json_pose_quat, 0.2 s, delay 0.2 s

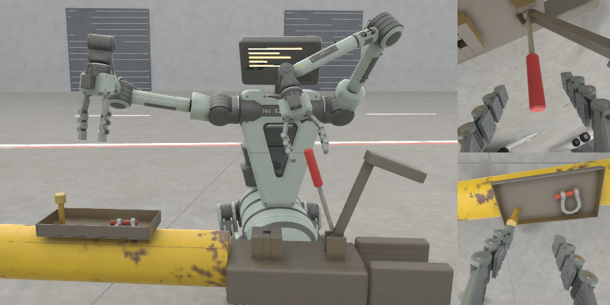R 473 -559 852, 19 -10 -98, 44 90 -1, 55. L 529 16 813, 60 17 -78, 9 96 28, 75. Camera 1684 -221 1040, -98 2 -19, 2 100 0
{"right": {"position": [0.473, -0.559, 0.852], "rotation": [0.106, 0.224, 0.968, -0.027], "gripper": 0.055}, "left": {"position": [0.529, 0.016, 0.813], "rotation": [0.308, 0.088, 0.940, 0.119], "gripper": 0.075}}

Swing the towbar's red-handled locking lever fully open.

{"right": {"position": [0.506, -0.621, 0.780], "rotation": [0.126, 0.255, 0.958, -0.035], "gripper": 0.052}, "left": {"position": [0.554, 0.022, 0.787], "rotation": [0.343, 0.099, 0.925, 0.133], "gripper": 0.052}}
